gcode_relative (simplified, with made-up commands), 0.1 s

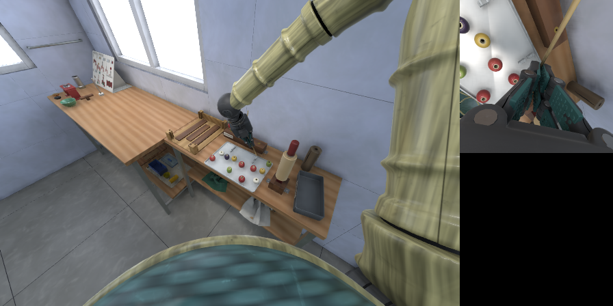R 665 -158 158, 13 -43 -89, 3 -90 44, 3. Head -6 46. Camera 130 -9 641, 69 -7 -72, -10 -99 0

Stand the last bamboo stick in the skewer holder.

G91 G1 X2.7 Y-3.6 Z-0.3 A0.6 B-3.6 C-2.3 S0.0
